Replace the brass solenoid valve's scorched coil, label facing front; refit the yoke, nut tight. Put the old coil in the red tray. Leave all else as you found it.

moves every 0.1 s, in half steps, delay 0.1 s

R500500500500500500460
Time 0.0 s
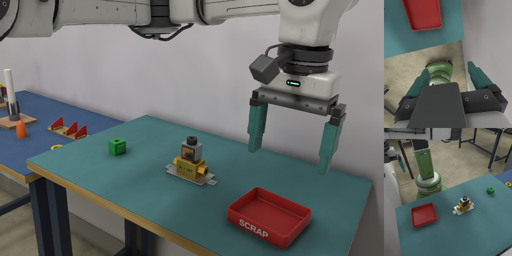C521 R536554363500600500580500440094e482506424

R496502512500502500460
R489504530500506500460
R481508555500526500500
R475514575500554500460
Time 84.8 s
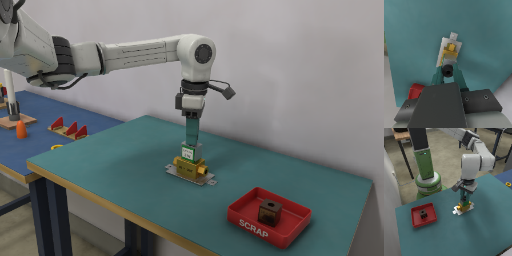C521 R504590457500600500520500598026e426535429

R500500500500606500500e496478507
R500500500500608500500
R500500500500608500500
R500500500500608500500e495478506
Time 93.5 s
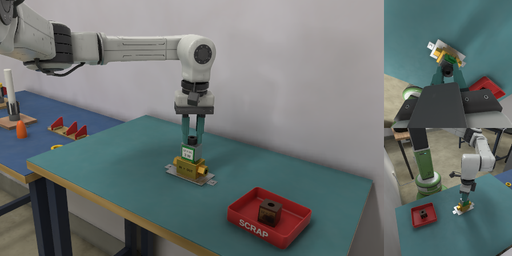C521 R504590457500600500600500504026e425528431

R500500500500608500500
R500500500500608500500e498484504
R500500500500606500500
R500500500500606500500e498484504
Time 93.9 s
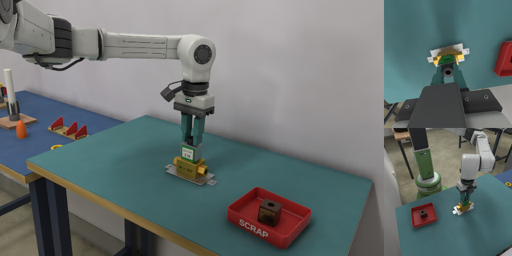C521 R504590457500600500574500433026e425525432

R500500500500608500500
R500500500500608500500e496486503
R500500500500608500500
R500500500500608500500e503486504
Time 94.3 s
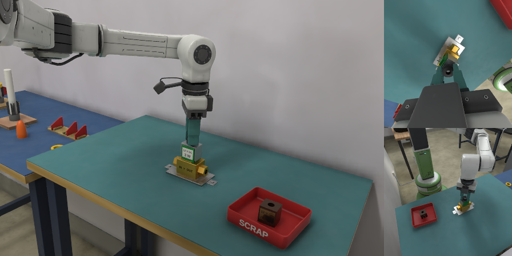C521 R504590457500600500506500400026e425522433

R500500500500608500500
R500500500500608500500
R500500500500608500500e501490503
R500500500500608500500
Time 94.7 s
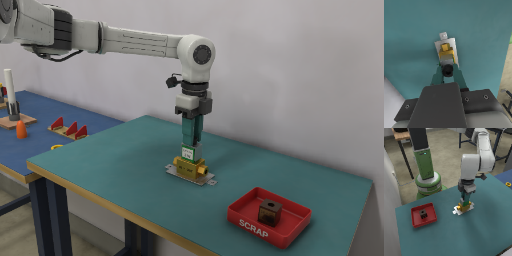C521 R504590457500600500434500425026e425520433

R500500500499608502500
R500500500499608502500e504490502
R498500499500608500500
R498500499500608500500e505490503
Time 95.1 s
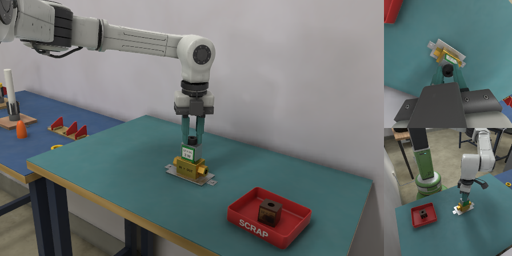C521 R504590457500600500400500494026e425518434

R498500499499606502500
R501500498499592502500
R501500498500572500500e505492503
R498500499500544500500
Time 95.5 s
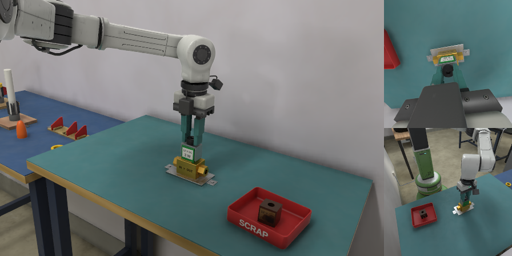C521 R504590457500600500420500559026e426517434

R498500499
hold
hold
R498500499500500500510
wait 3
